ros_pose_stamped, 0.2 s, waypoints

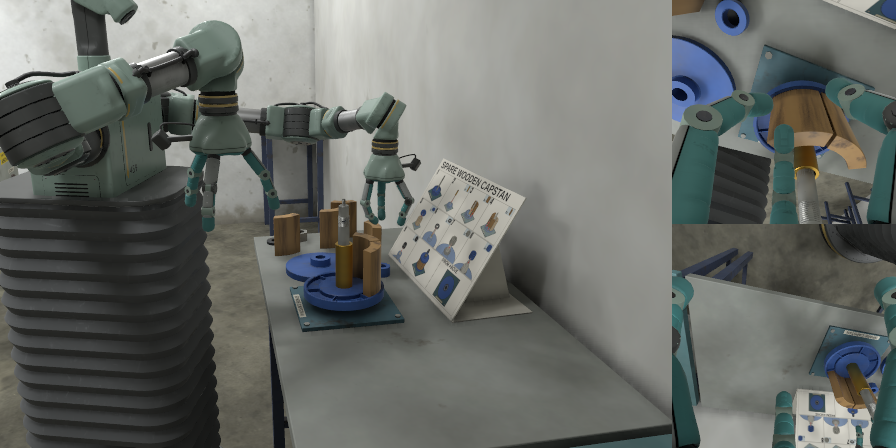R 384 -319 327, 0 0 -100, 0 100 0, 142, tips 0 -82 147, 71 41 147, -71 41 147. L 616 131 182, -2 0 -100, 93 -37 -2, 40, tips 0 45 147, 17 -9 146, -17 -10 147. Base. Camera 678 -1242 599, -12 95 -30, 99 12 0
right_pose: {position: {x: 0.3842, y: -0.3189, z: 0.3271}, orientation: {x: -0.001, y: -1.000, z: -0.001, w: 0.002}}
right_gripper: {position: 0.1421}
right_thumb: {thumb_x: 0.0000, thumb_y: -0.0818, thumb_z: 0.1467}
right_index: {index_x: 0.0707, index_y: 0.0408, index_z: 0.1467}
right_middle: {middle_x: -0.0707, middle_y: 0.0408, middle_z: 0.1467}
left_pose: {position: {x: 0.6157, y: 0.1309, z: 0.1824}, orientation: {x: -0.827, y: -0.562, z: 0.007, w: 0.005}}
left_gripper: {position: 0.0401}
left_thumb: {thumb_x: 0.0000, thumb_y: 0.0453, thumb_z: 0.1467}
left_index: {index_x: 0.0168, index_y: -0.0091, index_z: 0.1462}
left_middle: {middle_x: -0.0171, middle_y: -0.0098, middle_z: 0.1469}
base: {forward: 0.0000, left: 0.0000, turn_left: 0.000}

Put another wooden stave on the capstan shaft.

right_pose: {position: {x: 0.3838, y: -0.3192, z: 0.3272}, orientation: {x: -0.001, y: -1.000, z: -0.001, w: 0.001}}
left_pose: {position: {x: 0.5823, y: 0.1880, z: 0.1771}, orientation: {x: -0.856, y: -0.518, z: 0.006, w: 0.004}}
left_gripper: {position: 0.0400}
left_thumb: {thumb_x: 0.0000, thumb_y: 0.0456, thumb_z: 0.1466}
left_index: {index_x: 0.0169, index_y: -0.0093, index_z: 0.1462}
left_middle: {middle_x: -0.0170, middle_y: -0.0097, middle_z: 0.1469}
base: {forward: 0.0000, left: 0.0002, turn_left: 0.000}
